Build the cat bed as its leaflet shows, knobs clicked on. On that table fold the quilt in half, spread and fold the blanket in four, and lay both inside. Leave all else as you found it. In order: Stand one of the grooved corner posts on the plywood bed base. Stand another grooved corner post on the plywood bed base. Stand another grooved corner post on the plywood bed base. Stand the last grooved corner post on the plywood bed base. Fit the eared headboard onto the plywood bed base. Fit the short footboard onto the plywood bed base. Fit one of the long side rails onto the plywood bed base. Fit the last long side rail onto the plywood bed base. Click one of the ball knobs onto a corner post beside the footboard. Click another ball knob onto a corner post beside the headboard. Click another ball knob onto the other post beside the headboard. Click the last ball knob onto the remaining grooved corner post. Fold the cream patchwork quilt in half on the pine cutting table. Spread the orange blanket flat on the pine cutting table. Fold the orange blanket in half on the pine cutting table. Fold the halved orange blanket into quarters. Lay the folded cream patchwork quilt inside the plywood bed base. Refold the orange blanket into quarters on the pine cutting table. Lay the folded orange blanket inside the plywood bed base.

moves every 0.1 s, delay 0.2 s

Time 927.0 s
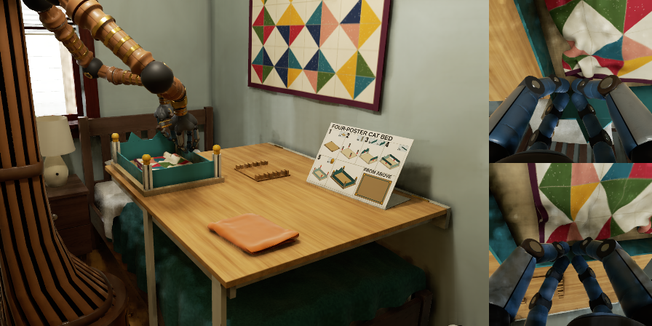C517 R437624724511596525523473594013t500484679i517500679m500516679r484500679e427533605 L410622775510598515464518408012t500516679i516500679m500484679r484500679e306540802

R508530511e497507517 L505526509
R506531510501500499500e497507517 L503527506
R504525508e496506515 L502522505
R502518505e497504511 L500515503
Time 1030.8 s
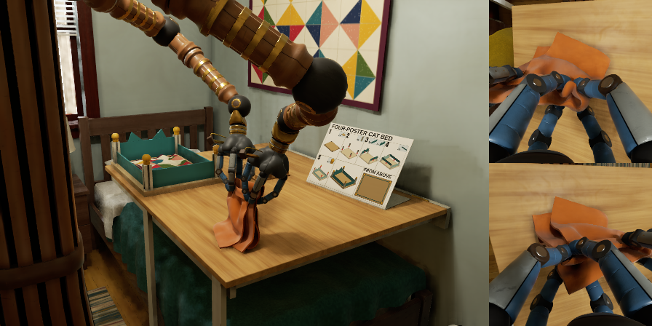C517 R511621561462592509527501596008t500491679i513495679m501518679r484506677e536521456 L496621586495590456402503517012t500518679i517506679m502486677r486497676e427496658

Le506499497
hold
L499500501
hold
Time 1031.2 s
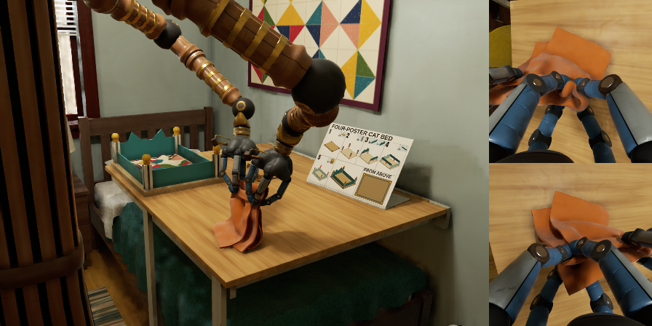C517 R513622562462592509527502596008t500491679i513495679m501518679r484505677e536522458 L498622587495590456402503517012t500518679i517506679m502486677r486497676e427497657

hold
L499501502500501501500
hold
hold
hold
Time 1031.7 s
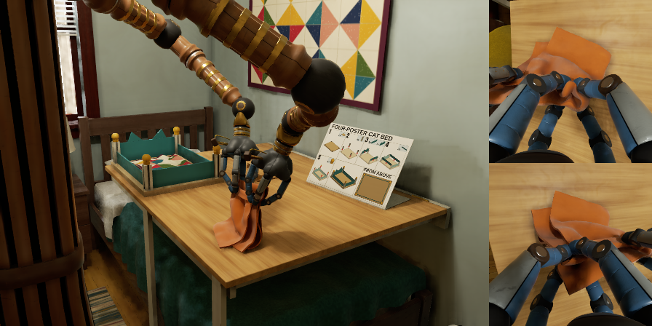C517 R513622562462592509527501596008t500491679i514495679m501518679r484506677e536522458 L498622587495590456402503518012t500518679i518506679m502486677r486497676e428497657

hold
R503501500499500501500 L501501502
R507503502 L505503505
R510505504 L508505507500500501500
R513506505499500501500 L510506509
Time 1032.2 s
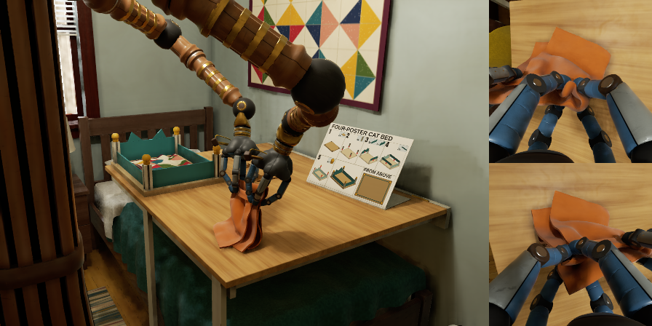C517 R513622563461592509527502596008t500491679i514495679m501518679r484506677e536522459 L498622587494590456402503518012t500518679i518506679m502486677r486497676e428498656

R516507507 L513507511500500501500e511506492
R518507508499500501500 L515508513500500502500e513507490
R519508508499500501500 L515508513e512509489
R518509508499500501500 L515509513500500501500e512510488
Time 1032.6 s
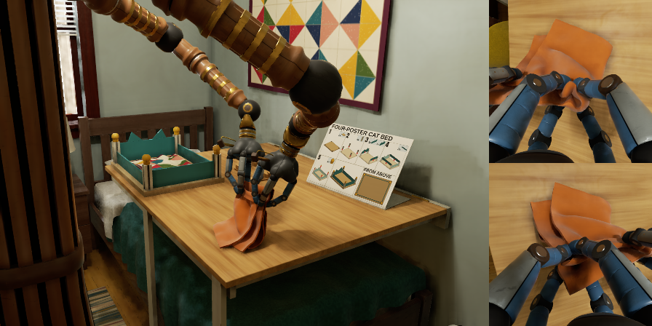C517 R519625566460591508527504596008t500491679i514495679m501518679r484506677e535523465 L504625591493589456401501517012t500518679i518506680m502486678r486497676e431501653

R517510507 L514510513500500501500e514511487
R517511507499500500500 L513512512e513510487
R517512507 L513513512
R516513507500500500500 L513513512500501501500
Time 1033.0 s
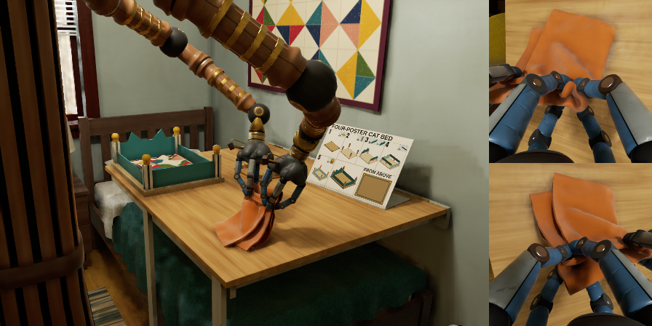C517 R526629570458591507527505596008t500491679i514495679m501518679r484506677e533523473 L511629595492589454401500517012t500518679i518506680m502486678r486497675e436506648

R516514506500500500500 L512514512
R516514506499500500500 L513514512
R515514506 L512515512
R515515506 L511516512
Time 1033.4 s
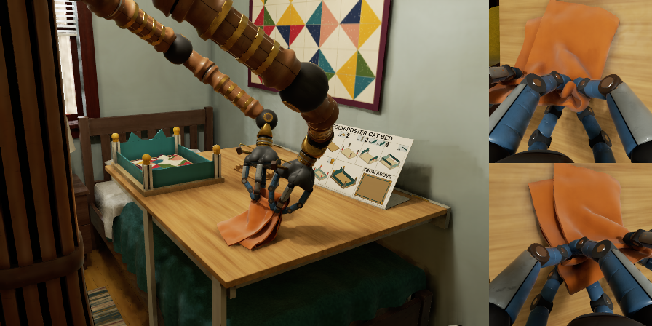C517 R533635574457590506526506596008t500491679i514495679m501518679r484506677e530525483 L518635599491588454402499518012t500518679i518506680m502486678r486497675e441512640

R514516506 L510516511501500500500
R513516505 L510516510
R512515504 L508515509
R510513503 L506513508
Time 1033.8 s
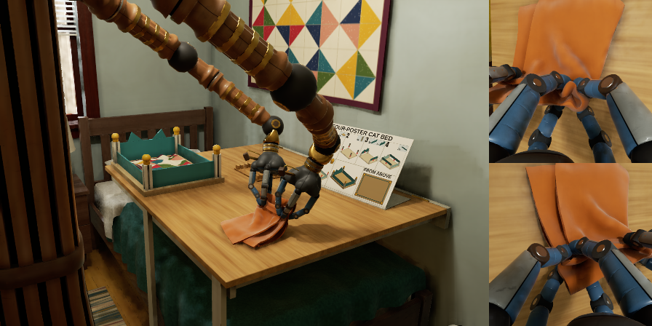C517 R539642578456590506526507596008t500491679i514495679m501518679r484506677e525526495 L524641603491588453402499517012t500518679i518506680m502486678r486497675e447518630

R508509501 L504510507
R505506500 L502507505
R503503498 L500503504
R501501497
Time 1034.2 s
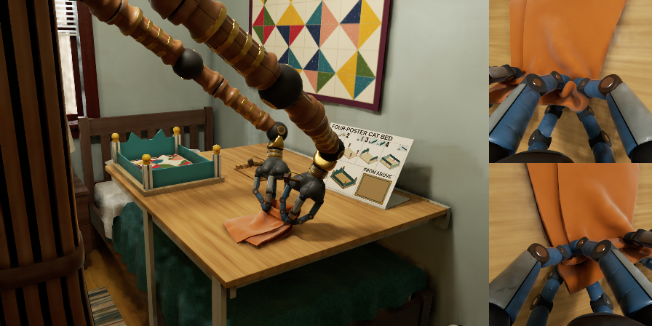C517 R543647580457590506527506596008t500491679i514495679m501518679r484506677e519527506 L527647605491588453402499517012t500518679i518506680m502486678r486497675e451522621

hold
hold
R501499496t500524483i464504473m499464475r534494477 L497500503t500475484i464494474m498533477
R502499495t500510491i478504483m499477484r521494486 Lt500485489i477494483m498520485r516503488
Rt500486499i507504497m499502495r496494497 L496499503t500506497i502494495m498494497r492503499
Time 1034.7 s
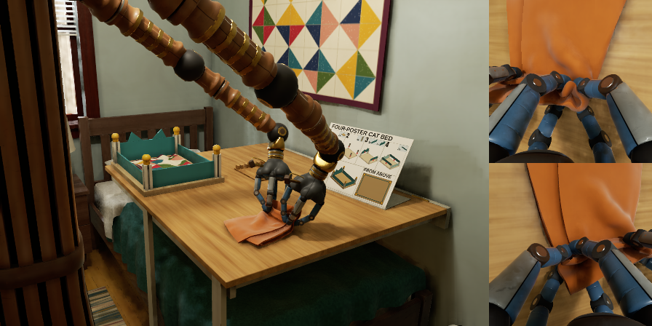C517 R543648580457590506527506596008t500491679i514495679m501518679r484506677e519527507 L528647605491588454401499517012t500518679i518506680m502486678r486497675e452523620

R502498495t500473500i528504501m499520499r478495501 L496498504t500521499i520494499m498476501r475503503
Rt500472502i525504500m500523501r475496503 Lt500522500i523494500m498474502r472504504
R500498497t500477501i524505500m500522502r476498503 L498499501t500519501i522497501m500476502r474503504
Rt500491500i509502499m500510501r490499501 L498499500t500506501i510499501m500490501r490501502
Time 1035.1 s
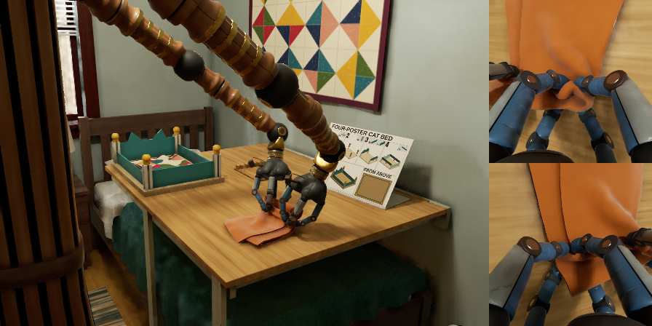C517 R544647579457590506527507596037t500472678i529498679m500529677r473501677e519527506 L527647607491588454401499517040t500531678i529501678m500472677r473499676e451522621

R499499497t500498500i502501500m500502500r498500500 L498499500i502500501m500498501r499500501
R499499497t500502500m500498500r502500500 L498499501t500498500i498501500m500503500
hold
R499498498i499500500m500498500 L498499500
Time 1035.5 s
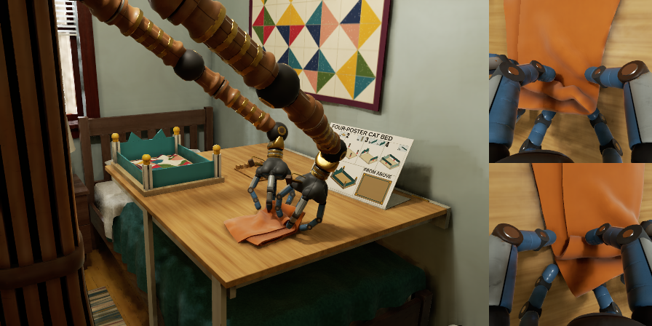C517 R544647579457590506527507596065t500458679i543500678m500543679r458500679e520527505 L527647608491588454402499517065t500542679i543499679m500457679r457501679e451522621

R500498498 L498498500i499500500
R500499497 L498498501
R499499497
hold
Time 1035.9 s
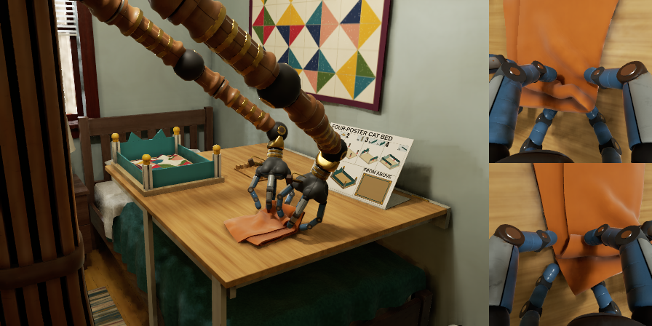C517 R545647578457590506527507596062t500459679i541500678m500541679r459500679e520526505 L527646608491588454402499518063t500541679i541500679m500459679r458501679e451522622

hold
hold
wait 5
R502498500502500498500 L500498501501500498500
R505496501503500496500 L503496504503500496500
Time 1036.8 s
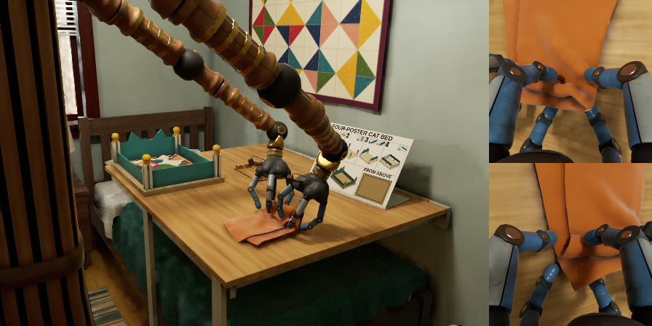C517 R545647578457590506527507596062t500459679i541500678m500541679r459500679e520526505 L527646608491588454402499517063t500541679i541500679m500459679r458501679e451522622

R508493502505500493500e517494478 L506494507505500493500e494487519
R510491504507500490500 L508492508506500490500
R512485505508500488500 L509486509507500489500
R511479504508500488500 L509479507507500488500
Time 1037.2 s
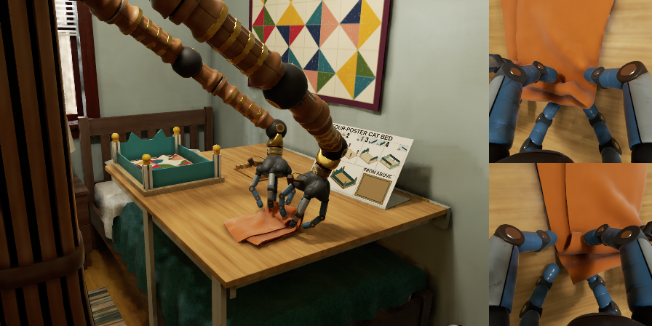C517 R548645580465593511527499596062t500459679i541500678m500541679r459500679e527525493 L530645611498591459402506518063t500541679i541500679m500459679r459500679e447517631

R507473502508500489500 L505473505507500488500
R501470499507500491500e519484468 L498470501506500490500e486466530
R492473491502500495500 L489472496505500497500
R487477484497500498500 L481477493504500503500
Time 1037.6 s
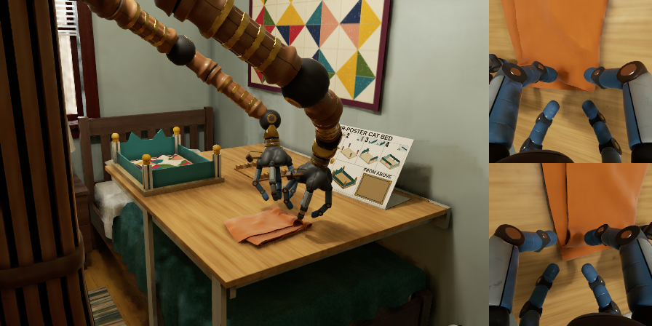C517 R553635582482596521525484595062t500459679i541500678m500541679r459500679e536520476 L534635614514594469404521519062t500541679i541500679m500459679r459500679e439504646

R483481481495500500500 L477480490503500505500
R482482480495500501500 L476481490502501506500
R482482480495499502500e508486491 L475482490502501506500e504476507
R481483480494499502500e508485493 L475483489502500506500e499482506
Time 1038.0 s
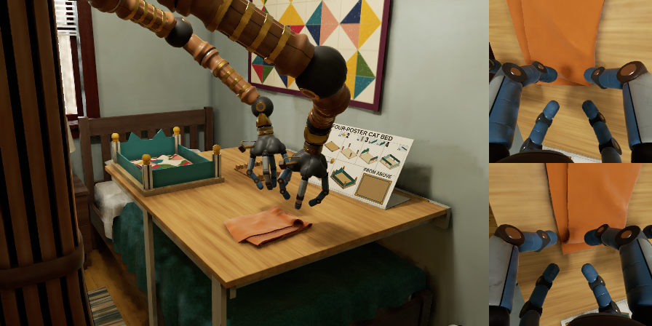C517 R548626576486597519524485596062t500459679i541500678m500541679r459500679e539515469 L527626612513596475404518520062t500541679i541500679m500459679r459500679e439493651

R481483480494500501500e507486493 L475483489503501507500e494490507
R480483480494500501500 L475482489503501507500
R481482480494499501500 L475482490503501506500
R481483481494499501500 L475483490502500506500
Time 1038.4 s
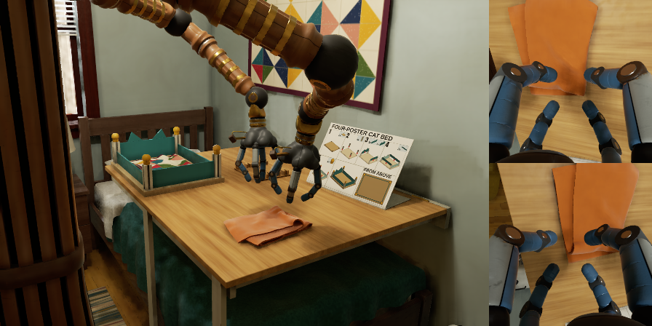C517 R539617566485598511525493597062t500459679i541500678m500541679r459500679e543508461 L514616607503598480403508522062t500541679i541500679m500459679r459500679e437483656

R484485482495499501500 L478485491502500506500
R486487484496499501500e505489498 L481487492502501505500e505483500
R488490488496500501500 L485490493502501504500
R492493492497500501500 L490493495501500503500
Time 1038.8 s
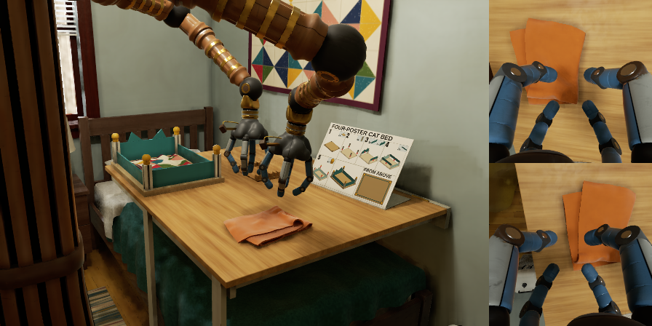C517 R531609558484599504524500597062t500459679i541500678m500541679r459500679e545504457 L504609604496599484402500522062t500541679i541500679m500459679r459500679e437475657

R496497496 L494497497
hold
hold
hold
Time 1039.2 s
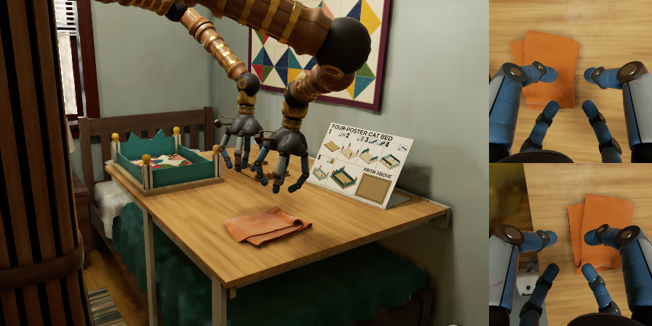C517 R529606555484599501524503597062t500459679i541500678m500541679r459500679e546502456 L500606602493599485403496522062t500541679i541500679m500459679r459500679e437472658

hold
hold
R498500499
R497499499 L498499498
R497499498 L497499498
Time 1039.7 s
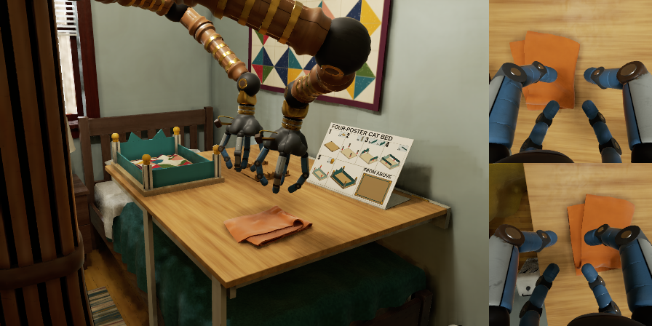C517 R529606555483599500523504597062t500459679i541500678m500541679r459500679e546502456 L500606602492599485403496522062t500541679i541500679m500459679r459500679e437472658

hold
hold
R499500500
hold
R497503500 L499501500500502499500
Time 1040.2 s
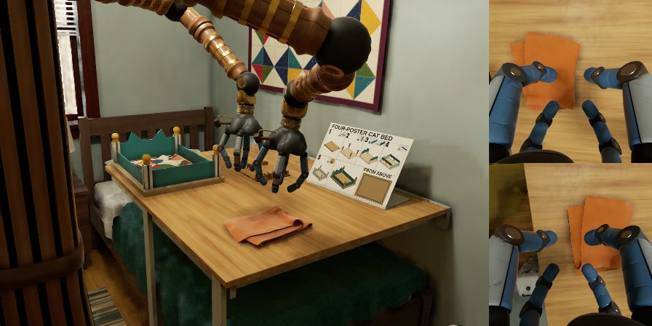C517 R528606555483599501523503597062t500459679i541500678m500541679r459500679e546502456 L499606602492599485403496522062t500541679i541500679m500459679r459500679e437472658

R493507499499500499500 L499502500500504498500
R489511499499500498500 L498503501500507497500
R486515499499500498500 L497505502500511496500
R482519499499500497500 L497506502500513495500
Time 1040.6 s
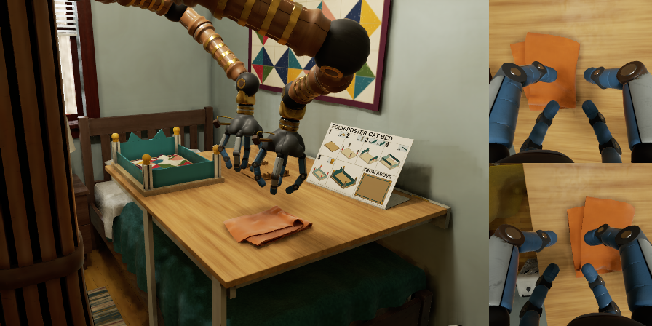C517 R526609555484599500524504597062t500459679i541500678m500541679r459500679e545504457 L499606602494599485404499529062t500541679i541500679m500459679r459500679e436472658

R480522498499500497500e496508512 L497506502500514494500
R479523498499500497500 L496506503500515494500e486510506
R480523498498500496500 L496506503500516494500e484515506
R479523499498499496500 L497507503500516493500e488507505
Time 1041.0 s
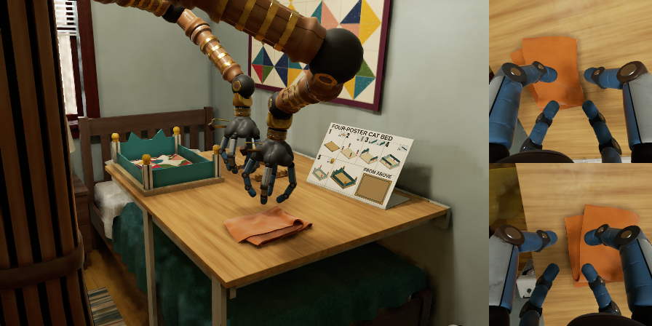C517 R518618554488599498524505597062t500459679i541500678m500541679r459500679e543508461 L499609603499599486413506549062t500541679i541500679m500459679r459500679e432475660

R479523498499499497500 L498506503500516493500e493502503
R479523498499500497500 L497507502500515494500
R479523497499500497500 L497507502500515494500
R480523497499500497500 L497506502500516493500e489506504
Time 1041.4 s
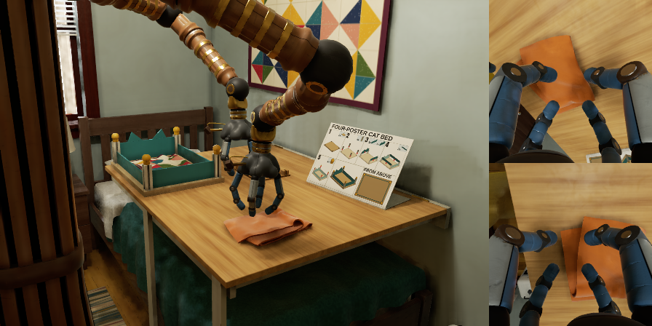C517 R509628554493600495523507597062t500459679i541500678m500541679r459500679e540514467 L498612605505599485429514569062t500541679i541500679m500459679r459500679e427478662

R482522497499500496500 L498506503500516493500e483513505
R486519498499500497500 L498506502501515495500e487512503
R489515498 L497506502501516496500e497505500
R493512497 L498506502502516496500e501498500
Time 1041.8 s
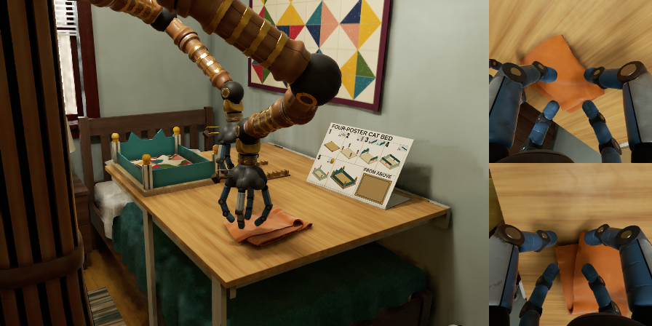C517 R501637553498600493524508597062t500459679i541500678m500541679r459500679e535521472 L498614606510598483449520584062t500541679i541500679m500459679r459500679e422482664

R494511497 L499506501502516497500e499503500
R495510497 L499506500502516497500e494511500
R495510497 L498506501502516497500e495508500
R496509497 L498506501502517497500
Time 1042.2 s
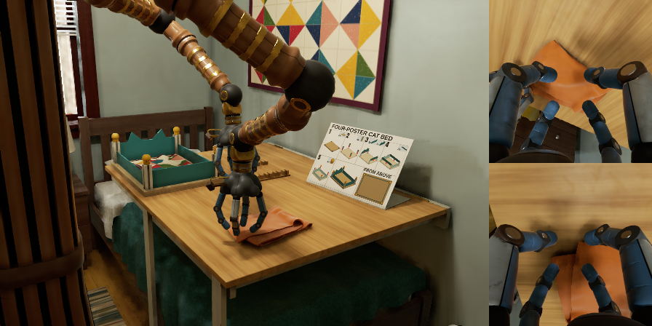C517 R499642553498600492524508597062t500459679i541500678m500541679r459500679e533524472 L497617607511598482473520594062t500541679i541500679m500459679r459500679e420485664

R496509497 L498506501502517497500
R496510497 L498506500502516497500e500503499
R496510497 L499506500502516497500e493510500
R497509497 L499506500502515497500e496510499
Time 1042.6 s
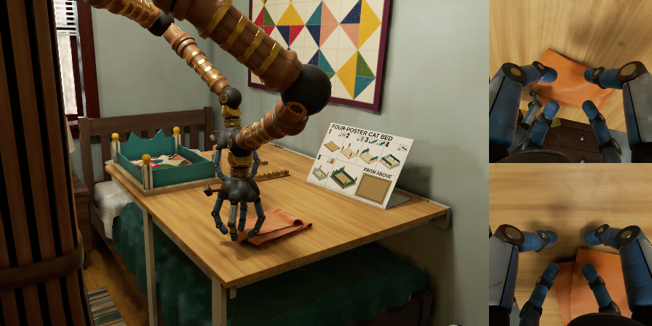C517 R497646552498600493524508597062t500459679i541500678m500541679r459500679e532526473 L497619608510598482500518598062t500541679i541500679m500459679r459500679e420486664

R497507498 L498505500502513497500
R497506498 L498504500502510498500
R498505498 L499503500501507499500
L499502499501504499500
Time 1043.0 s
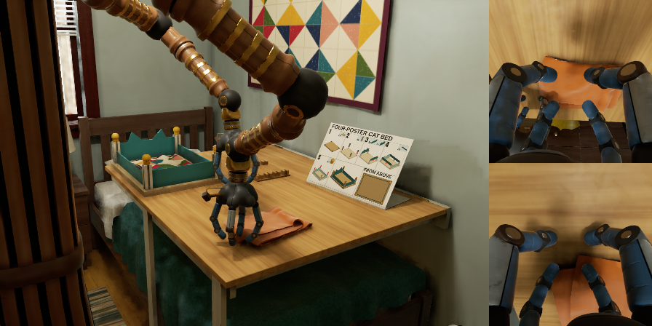C517 R496650551498600493524508597062t500459679i541500678m500541679r459500679e530528473 L496621609511598482521515597062t500541679i541500679m500459679r459500679e419489663

hold
L499500499500500500500
hold
hold
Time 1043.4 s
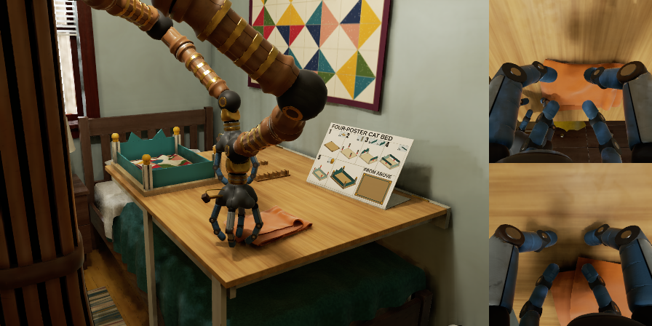C517 R496650551498600493524508597062t500459679i541500678m500541679r459500679e530528473 L496622609511598482524515596062t500541679i541500679m500459679r459500679e419489663

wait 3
R500501499
hold
hold
R500503498
R500505498
R499506499
R499506499
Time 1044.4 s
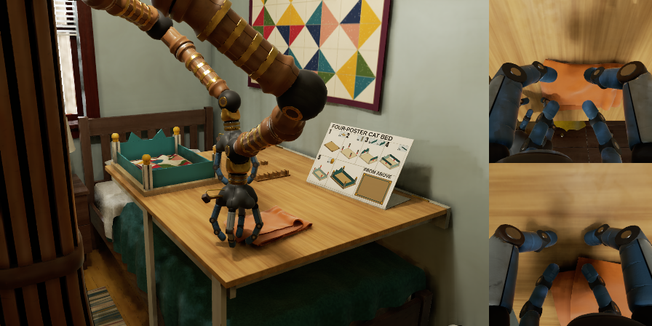C517 R496651551498600493524508597062t500459679i541500678m500541679r459500679e530528472 L496622609511598482524515596062t500541679i541500679m500459679r459500679e419489663

hold
hold
hold
R499502499
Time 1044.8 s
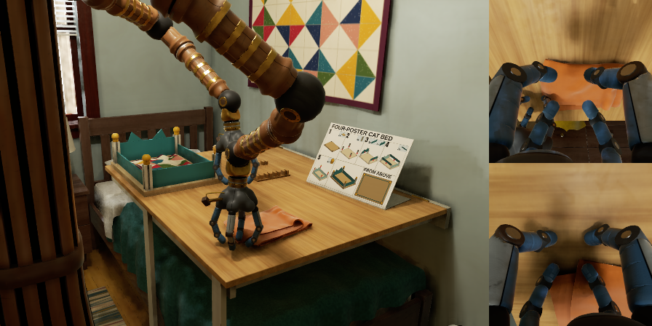C517 R496653551498600493524508597062t500459679i541500678m500541679r459500679e529529473 L496622609511598482524515596062t500541679i541500679m500459679r459500679e419489663

hold
hold
R500501499
hold
hold
R500502499
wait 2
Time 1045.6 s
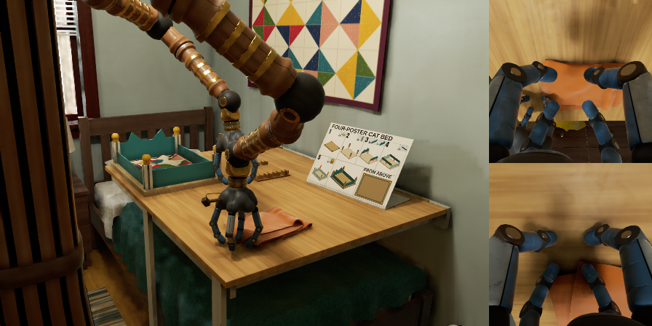C517 R496653551498600493524508597062t500459679i541500678m500540678r459500679e529529473 L496622609511598482524515596062t500541679i541500679m500459679r459500679e419489663

Rm500501501
hold
hold
R499502499
R499503499
hold
hold
R500503498
R500504498m500502501
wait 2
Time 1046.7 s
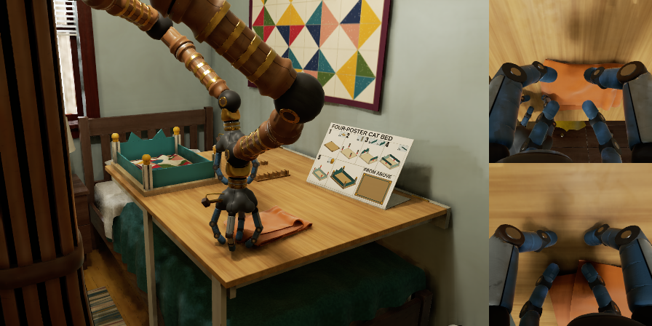C517 R496653551498600493524507597061t500459679i541500678m500540678r459500679e529530472 L496622609511598482524515596062t500541679i541500679m500459679r459500679e419489663

R499504498
Rm500503502
R499504498
Rm500504502
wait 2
R501504496
R503504494m500505502
R503504493
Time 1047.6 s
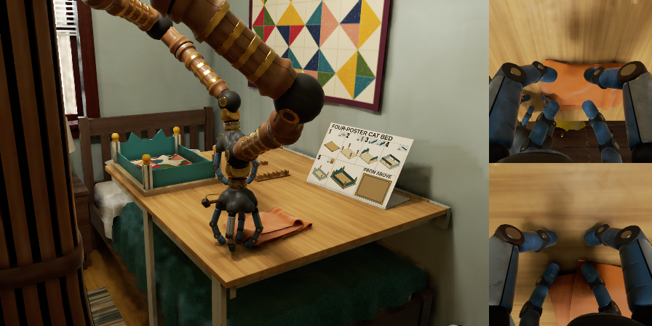C517 R496654551498600494524506597061t500459679i541500678m500540678r459500679e529530472 L496622609511598482524515596062t500541679i541500679m500459679r459500679e419489663

R503505493m497504502
R504505492
R505504492m495502502e503496503
R505504492m494502502
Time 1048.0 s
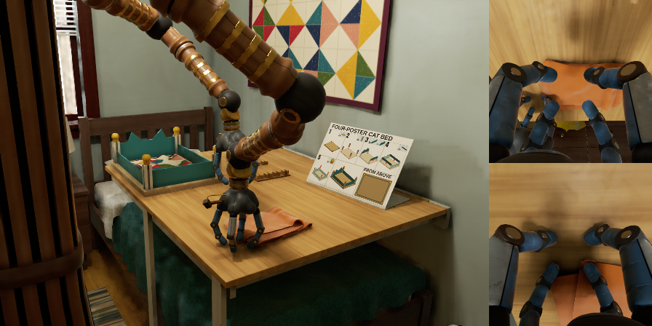C517 R497654549498600494523506597064t500459679i541500678m503542678r459500679e530529470 L496622609511598482524515596062t500541679i541500679m500459679r459500679e419489663

R504505493
R504505493m494502502
R504504493m493502502
hold
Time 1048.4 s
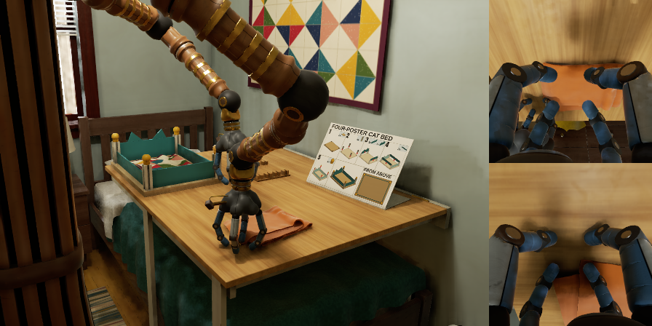C517 R499654547498600494523506597063t500459679i541500678m502542679r459500679e531528468 L496622609511598482524515596062t500541679i541500679m500459679r459500679e419489663

R501505496498500499500m494502502
hold
R501505497498500500500
hold
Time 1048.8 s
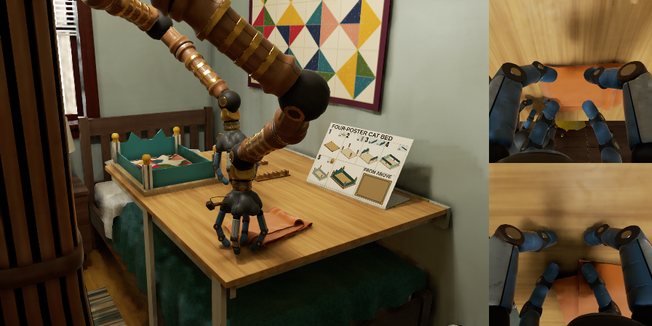C517 R500653546499600494523506597062t500459679i541500678m500541679r459500679e531528468 L496622609511598482524515596062t500541679i541500679m500459679r459500679e419489663

hold
R500500497
R500495497
R501492498
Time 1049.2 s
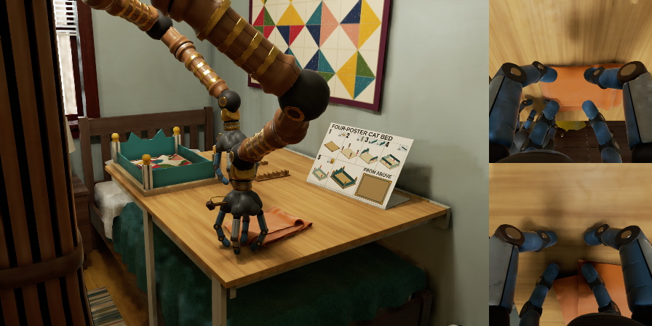C517 R500653546498600494523506597063t500459679i541500678m498541680r459500679e531527468 L496622609511598482524515596062t500541679i541500679m500459679r459500679e419489663

R500491499m501500500
R499494499m504498499
Rm504498498
hold
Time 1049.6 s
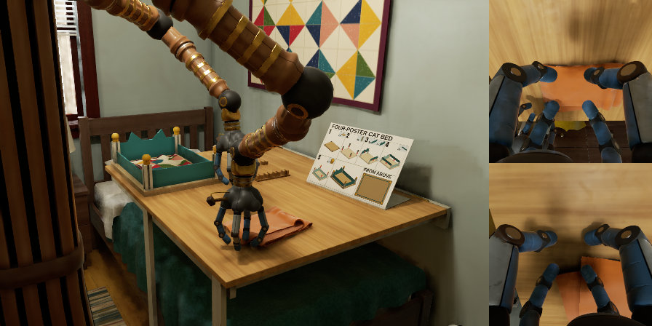C517 R500650546498600493523508597064t500459679i541500678m497542680r459500679e532526467 L496622609511598482524515596062t500541679i541500679m500459679r459500679e419489663

hold
hold
R500500499500498500500t500497500i503500500m501503500r497500500
R501500499500495500500t500494500i505500500m501506500r494500500
R502501499500492499500t500495500r495500500
